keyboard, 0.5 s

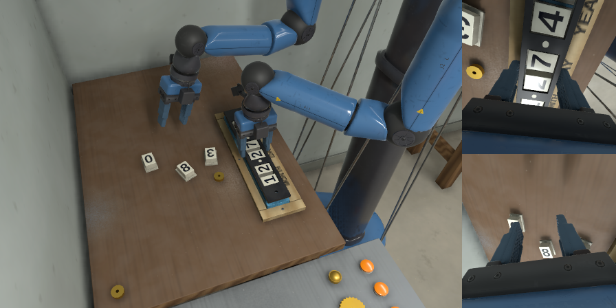R -157 693 742, -29 94 -17, 81 33 48, 53. L 59 735 679, 0 100 0, 94 0 33, 58. Base. Camera 782, 0 75 67, 100 0 0

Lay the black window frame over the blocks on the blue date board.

L> f10 x9
